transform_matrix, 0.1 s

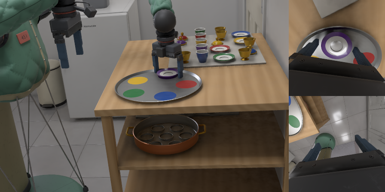R 514 -432 242, 0 0 -100, 0 -100 0, 110. L 713 21 18, 0 0 -100, 87 -50 -1, 110. Base. Camera 973 -1500 594, -21 89 -40, 98 19 -9
right matrix: 1.000 -0.001 -0.001 0.514 -0.001 -1.000 -0.003 -0.432 -0.001 0.003 -1.000 0.242; gripper: 0.110
left matrix: 0.500 0.866 -0.004 0.713 0.866 -0.500 0.005 0.021 0.002 -0.006 -1.000 0.018; gripper: 0.110
base: 0.000 0.000 0.000

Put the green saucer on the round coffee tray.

right matrix: 1.000 -0.001 0.000 0.513 -0.001 -1.000 -0.003 -0.432 0.000 0.003 -1.000 0.242
left matrix: 0.500 0.866 -0.004 0.713 0.866 -0.500 0.004 0.022 0.001 -0.005 -1.000 0.025
